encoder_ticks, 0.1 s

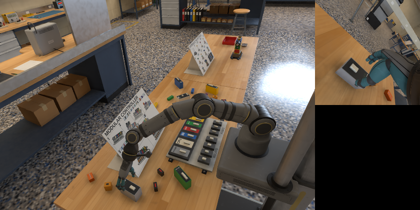R joints -23 63 15 56 25 43 -72, 521 382 95, 0 0 -100, 11 99 0, 62, tips 13 2 104, 18 76 105, 4 77 105. Torso joints 583. Base. Camera 121 745 889, 40 -70 -60, -89 -45 -7
1787,2765,2224,2680,2327,2540,1232,62,13,2,104,18,76,105,4,77,105,583,0,0,2048

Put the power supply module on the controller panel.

1789,2781,2227,2680,2329,2526,1222,62,13,2,104,18,76,105,4,76,105,583,0,0,2048
